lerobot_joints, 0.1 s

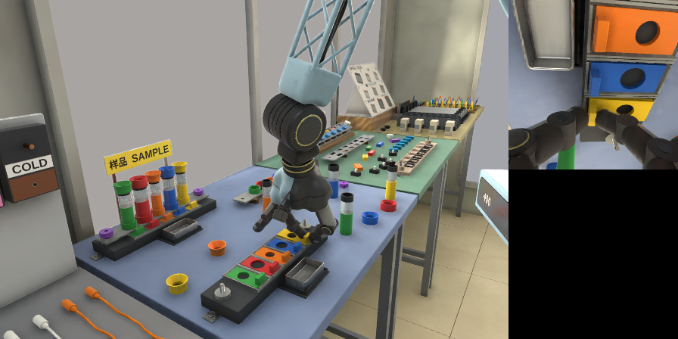R joints -4 25 2 133 -42 33 65, 509 -48 54, -4 -36 -93, 94 -34 9, 6, tips 0 -17 175, 30 107 171, 0 12 177, -30 100 175. Torso joints 504. Base. Camera 428 648 426, 25 -92 -31, -97 -25 -4
{"j1.pos": -4.0, "j2.pos": 25.5, "j3.pos": 2.5, "j4.pos": 133.1, "j5.pos": -41.8, "j6.pos": 33.4, "j7.pos": 64.6, "grip.pos": 4, "thumb_x.pos": 0.0, "thumb_y.pos": -17.3, "thumb_z.pos": 175.5, "index_x.pos": 30.3, "index_y.pos": 106.9, "index_z.pos": 171.1, "middle_x.pos": 0.0, "middle_y.pos": 11.6, "middle_z.pos": 177.0, "ring_x.pos": -30.3, "ring_y.pos": 100.0, "ring_z.pos": 174.6, "t1.pos": 503.6, "forward.pos": 0.0, "left.pos": 0.0, "turn_left.pos": 0.0}

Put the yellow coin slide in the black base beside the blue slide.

{"j1.pos": -3.5, "j2.pos": 24.7, "j3.pos": 2.9, "j4.pos": 133.0, "j5.pos": -41.0, "j6.pos": 34.0, "j7.pos": 63.4, "grip.pos": 15, "thumb_x.pos": 0.0, "thumb_y.pos": -26.9, "thumb_z.pos": 175.5, "index_x.pos": 30.3, "index_y.pos": 116.5, "index_z.pos": 164.0, "middle_x.pos": 0.0, "middle_y.pos": 23.7, "middle_z.pos": 177.5, "ring_x.pos": -30.3, "ring_y.pos": 111.0, "ring_z.pos": 167.6, "t1.pos": 503.7, "forward.pos": 0.0, "left.pos": 0.0, "turn_left.pos": 0.0}
